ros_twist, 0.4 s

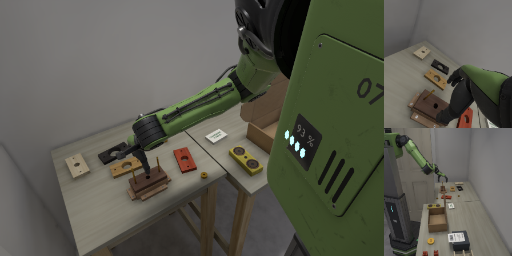R 299 -448 136, -2 -4 -100, 33 -94 3, 78, tips 15 0 124, 21 93 126, 4 93 125, -12 94 122. Base. Camera 245 104 686, -16 -77 -62, -98 22 -2

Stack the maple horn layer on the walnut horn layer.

twist: {linear: {x: 0.000, y: 0.000, z: 0.000}, angular: {x: 0.00, y: 0.00, z: 0.00}}
gripper: {position: 0.078}
thumb: {thumb_x: 0.000, thumb_y: 0.000, thumb_z: 0.000}
index: {index_x: 0.000, index_y: 0.000, index_z: 0.000}
middle: {middle_x: 0.000, middle_y: 0.000, middle_z: 0.000}
ring: {ring_x: 0.000, ring_y: 0.000, ring_z: 0.000}
cmd_vel: {linear: {x: 0.166, y: -0.003}, angular: {z: -0.086}}
